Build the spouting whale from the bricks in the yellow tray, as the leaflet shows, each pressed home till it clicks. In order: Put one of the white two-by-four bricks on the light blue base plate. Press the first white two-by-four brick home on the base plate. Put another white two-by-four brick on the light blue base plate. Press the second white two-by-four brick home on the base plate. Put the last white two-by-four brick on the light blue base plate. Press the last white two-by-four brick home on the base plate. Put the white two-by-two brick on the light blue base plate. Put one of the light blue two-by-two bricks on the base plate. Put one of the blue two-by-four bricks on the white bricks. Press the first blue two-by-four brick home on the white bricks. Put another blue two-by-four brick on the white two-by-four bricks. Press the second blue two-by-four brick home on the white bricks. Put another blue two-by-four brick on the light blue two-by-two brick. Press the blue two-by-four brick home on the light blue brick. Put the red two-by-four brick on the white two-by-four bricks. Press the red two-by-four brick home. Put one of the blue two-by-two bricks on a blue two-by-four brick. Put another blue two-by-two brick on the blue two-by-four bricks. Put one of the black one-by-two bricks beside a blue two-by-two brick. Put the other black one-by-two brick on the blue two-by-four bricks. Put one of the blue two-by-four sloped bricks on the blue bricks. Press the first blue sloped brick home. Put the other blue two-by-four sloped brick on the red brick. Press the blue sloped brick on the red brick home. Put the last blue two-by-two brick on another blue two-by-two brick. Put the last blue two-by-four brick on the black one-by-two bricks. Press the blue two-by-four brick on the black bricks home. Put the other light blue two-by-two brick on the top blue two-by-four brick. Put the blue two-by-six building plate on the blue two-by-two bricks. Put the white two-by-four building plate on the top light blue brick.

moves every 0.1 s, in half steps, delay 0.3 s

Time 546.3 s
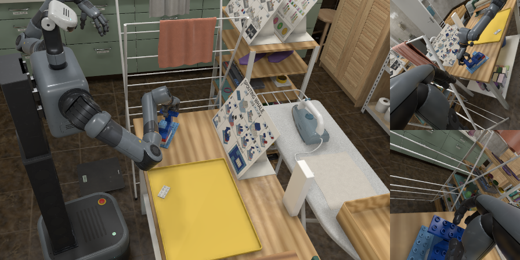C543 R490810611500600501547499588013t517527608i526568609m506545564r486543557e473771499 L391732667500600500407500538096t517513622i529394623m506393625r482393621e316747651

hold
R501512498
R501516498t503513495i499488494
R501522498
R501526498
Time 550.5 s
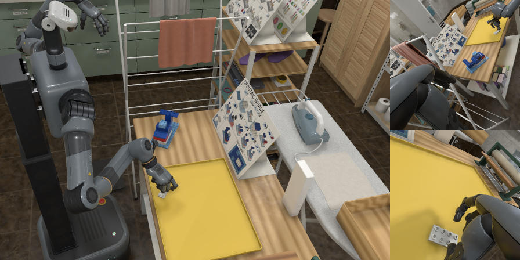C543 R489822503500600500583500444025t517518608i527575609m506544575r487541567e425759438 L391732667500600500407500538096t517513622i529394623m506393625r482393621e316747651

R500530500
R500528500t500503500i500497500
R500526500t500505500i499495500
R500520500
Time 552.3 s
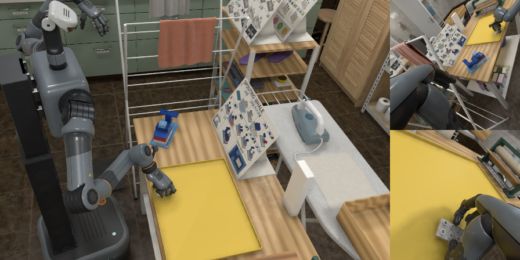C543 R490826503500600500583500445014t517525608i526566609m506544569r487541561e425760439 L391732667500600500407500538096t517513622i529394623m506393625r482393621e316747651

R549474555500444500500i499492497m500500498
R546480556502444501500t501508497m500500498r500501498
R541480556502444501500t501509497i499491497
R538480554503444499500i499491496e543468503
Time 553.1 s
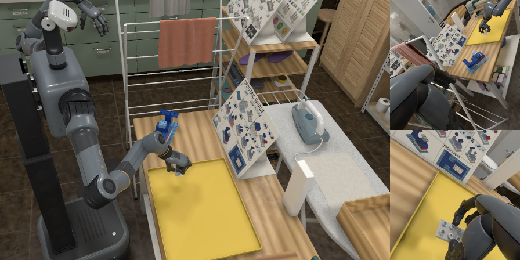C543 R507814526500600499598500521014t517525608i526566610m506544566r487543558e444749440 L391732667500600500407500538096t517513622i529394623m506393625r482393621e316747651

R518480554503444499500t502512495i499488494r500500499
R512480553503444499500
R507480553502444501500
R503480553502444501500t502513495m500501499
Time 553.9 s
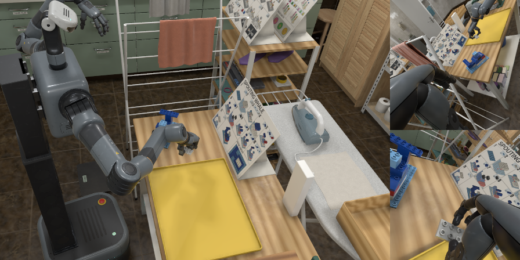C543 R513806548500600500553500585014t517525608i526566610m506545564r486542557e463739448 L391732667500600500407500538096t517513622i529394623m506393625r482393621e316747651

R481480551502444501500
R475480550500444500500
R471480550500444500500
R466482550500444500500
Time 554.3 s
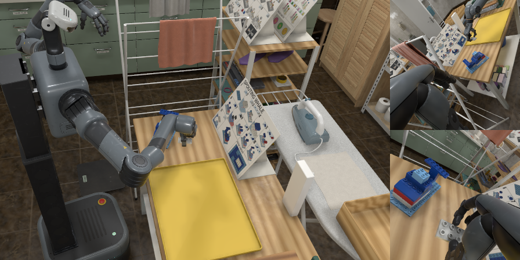C543 R510801559500600500512500599014t516525608i526566610m506545564r486542557e471740457 L391732667500600500407500538096t517513622i529394623m506393625r482393621e316747651

R464486549500444500500
R460488549500444500500
R456490548500444500500
R450494547500444500500
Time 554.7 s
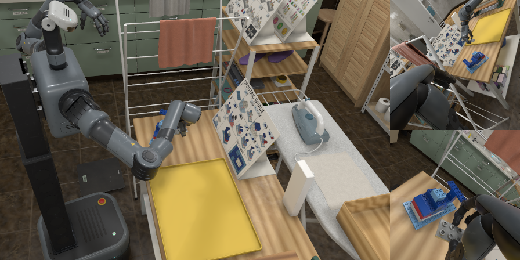C543 R503797570501600500469500595014t516525608i526566610m506545564r486542557e478744469 L391732667500600500407500538096t517513622i529394623m506393625r482393621e316747651

R446500547500444500500
R445506549500446500500
R447512545499448502500
R464526531500464500500
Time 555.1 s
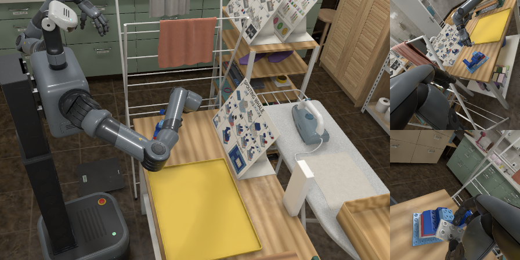C543 R493796581501600500432500573014t516525608i526566610m506545564r486542557e484748484 L391732667500600500407500538096t517513622i529394623m506393625r482393621e316747651

R481536515500482500500
R492526503
R498508499
hold
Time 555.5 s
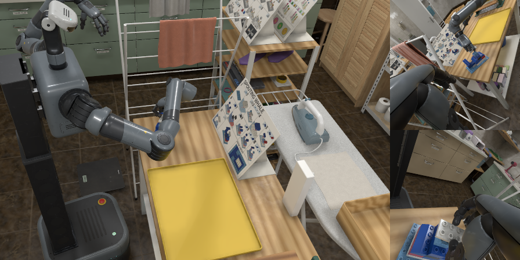C543 R483800589500600500412500547014t516525608i526566610m506545564r486542557e485752496 L391733668500600500407500538096t517513622i529394623m506393625r482393621e316747651

hold
R499504502497498496500
R498508499496498496500
R498508499
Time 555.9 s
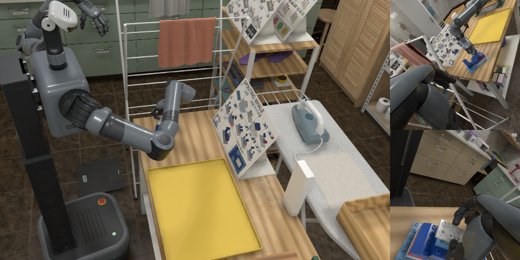C543 R483802589500600500411500546014t516525608i526566610m506545564r486542557e485752496 L391732667500600500407500538096t517513622i529394623m506393625r482393621e316747651

R498506499
R500506500
R500506500
R500508500
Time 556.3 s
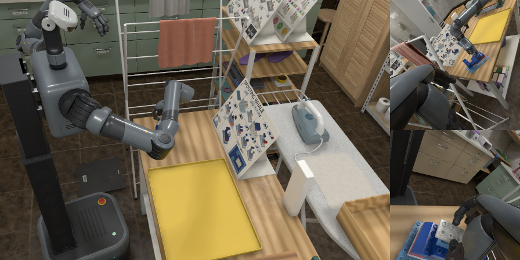C543 R483804589502600498411503545014t516525608i526566610m506545564r486542557e485752497 L391732667500600500407500538096t517513622i529394623m506393625r482393621e316747651

R500508500
R500512500
R500516500e500498500
hold
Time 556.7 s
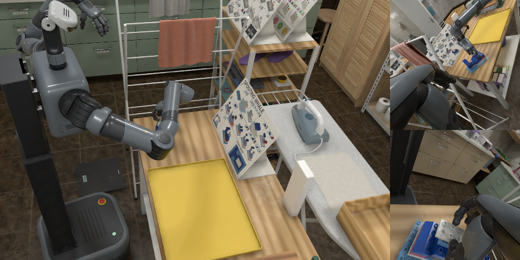C543 R483805589502600498411503545014t516525608i526566610m506545564r486542557e485753497 L391732667500600500407500538096t517513622i529394623m506393625r482393621e316747651

hold
hold
hold
R500506500t503512496r500500499
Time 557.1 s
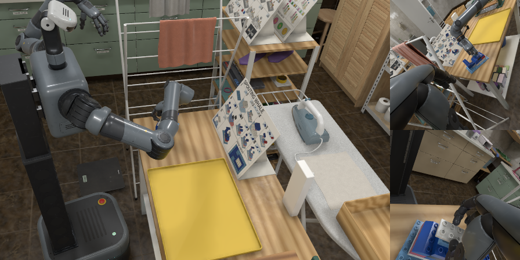C543 R483805589502600498411503545014t516525608i526566609m506545564r486542557e485752497 L391732667500600500407500538096t517513622i529394623m506393625r482393621e316747651

R500500500
R501498498500498500500
R501498498
R501500498
R500504500
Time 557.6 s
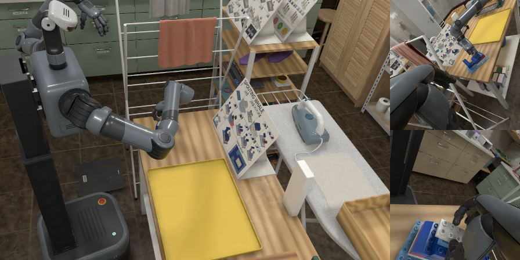C543 R483805589502600498411503545014t517525608i526566609m506545564r486542556e485752497 L392733667500600500407500538096t517513622i529394623m506393625r482393621e316747651

R502506501
R500508500
R500512500
R500516500
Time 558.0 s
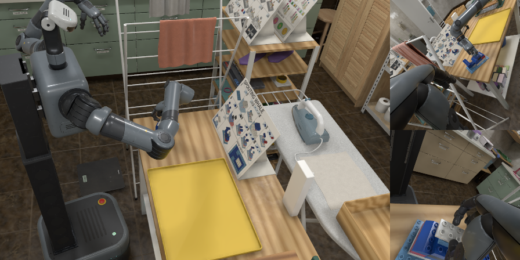C543 R483805589502600498410503544014t517525608i526566609m506545564r486542556e485752497 L391732667500600500407500538096t517513622i529394623m506393625r482393621e316747651

R500516500
hold
hold
R500506500t501506498i499493497
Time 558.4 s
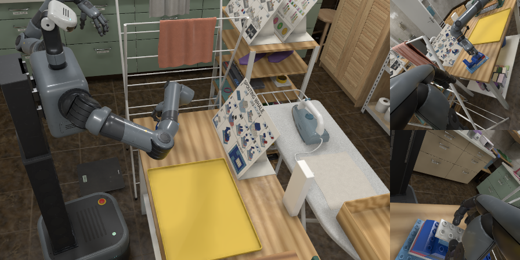C543 R483806589503600498410503544014t517525608i526566609m506545564r486542556e485752497 L391732667500600500407500538096t517513622i529394623m506393625r482393621e316747651

R499500502t500501500i500499500
R499498502t500499500i500501500
R499494502
R500478500t500499500i500501500
R502458496500502500500t500498500i500502500
R509438482500512500500t500493500i501508500m500499505r500499505
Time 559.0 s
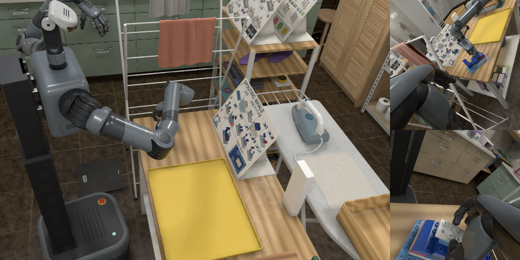C543 R483806590502600498410503544015t517524608i526566609m506545564r486542556e485752497 L392732667500600500407500538096t517513622i529394623m506393625r482393621e316747651

R520428465500528500500t500489504i501513503m500500506r500497506
R528442449502540501500t500485510i501516510m500500506r500498508
R531460437502548501500t500485514i501517515m500500505
R534472432502552501500t500483511i501513511m500499505r500500504e475466405
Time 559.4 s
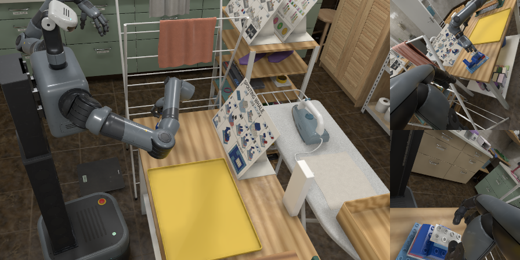C543 R484795587503600498414503551023t517519608i526572609m506544567r487541559e486747491 L391732667500600500407500538096t517513622i529394623m506393625r482393621e316747651

R535478435502552501500t500483504i501512505
R535480435501552503500t501486499i501510500
R535480435501552503500i501509498
R535478435502552501500
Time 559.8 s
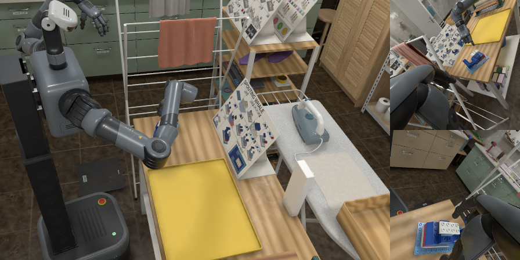C543 R492786571502600499442502582058t516495624i528596626m506544574r487540566e480740470 L392732667500600500407500538096t517513622i529394623m506393625r482393621e316747651

R535478435500552500500
R532480435500550500500
R530482439500548500500
R527484451500538500500
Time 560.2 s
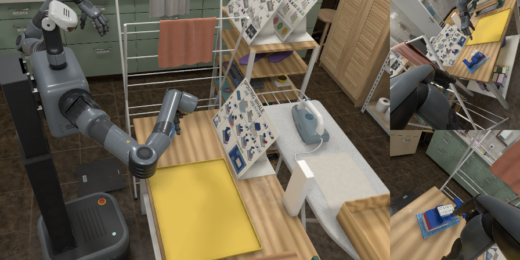C543 R500781557501600500479501598068t517487622i528601625m506544574r487540566e470729453 L392732667500600500407500538096t517513622i529394623m506393625r482393621e316747651

R519490467500526500500
R509496482499514502500
hold
R502500501500500500500
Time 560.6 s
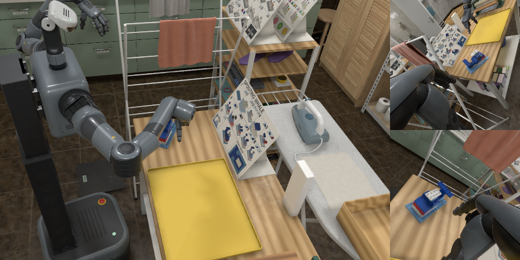C543 R505777547501600500507500600069t517487622i529601625m506544574r487540566e461716446 L391732667500600500407500538096t517513622i529394623m506393625r482393621e316747651

hold
hold
hold
hold
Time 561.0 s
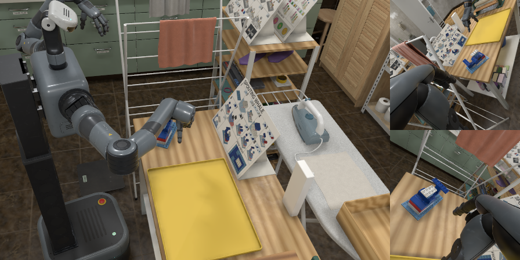C543 R506777546500600500511500599069t517487622i529601625m506544574r487540566e460715446 L391732667500600500407500538096t517513622i529394623m506393625r482393621e316747651

hold
hold
hold
hold
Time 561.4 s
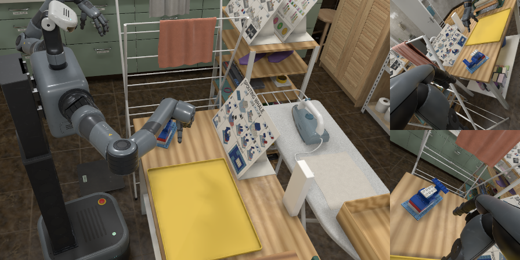C543 R505777546500600500511500599069t517487622i529601625m506544574r487540566e460715446 L391732667500600500407500538096t517513622i529394623m506393625r482393621e316747651

hold
hold
hold
hold
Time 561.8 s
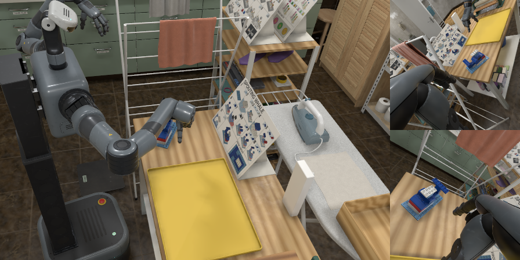C543 R505777546500600500511500599069t517487622i529601625m506544574r487540566e460715446 L391732667500600500407500538096t517513622i529394623m506393625r482393621e316747651

done
